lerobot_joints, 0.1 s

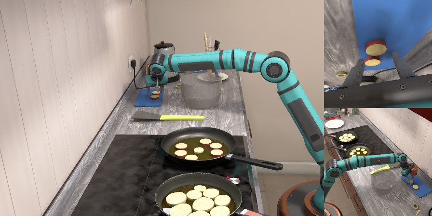R joints 41 25 70 -31 65 63, 692 -684 45, -5 -57 -82, 100 -10 0, 60. Camera 1311 1169 717, -31 -88 -37, -93 35 -5
{"j1.pos": 40.8, "j2.pos": 25.4, "j3.pos": 70.3, "j4.pos": -31.1, "j5.pos": 65.3, "j6.pos": 63.3, "grip.pos": 55}

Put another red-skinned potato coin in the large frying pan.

{"j1.pos": 40.8, "j2.pos": 25.4, "j3.pos": 70.5, "j4.pos": -31.2, "j5.pos": 65.2, "j6.pos": 63.4, "grip.pos": 55}
